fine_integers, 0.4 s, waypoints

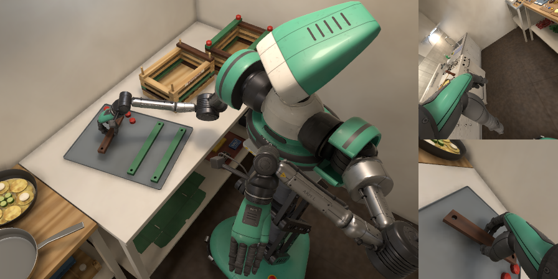R 352 -662 53, -1 0 -100, 59 -81 0, 25, tips 15 26 124, 24 66 125, 6 66 125, -9 40 58, -21 40 52. L 410 198 450, 0 1 -100, -87 -50 0, 96, tips 15 12 123, 21 -106 124, 4 -106 125, -13 -107 122, -28 -104 102. Base. Camera 673 420 1244, -40 -49 -77, -76 65 -3
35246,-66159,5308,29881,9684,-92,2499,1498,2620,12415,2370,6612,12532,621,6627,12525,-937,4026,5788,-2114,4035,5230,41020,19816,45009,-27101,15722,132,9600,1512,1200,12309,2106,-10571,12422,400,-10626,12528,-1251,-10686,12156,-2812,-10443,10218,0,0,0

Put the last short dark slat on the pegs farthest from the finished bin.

27004,-67485,12624,27822,14647,-43,989,1593,3724,12114,2274,5969,12388,632,6089,12337,-1037,4121,5693,-2113,4130,5135,40898,19825,45047,-27098,15722,115,9600,1512,1200,12309,2106,-10571,12422,400,-10625,12528,-1251,-10686,12156,-2812,-10443,10218,2,2,2
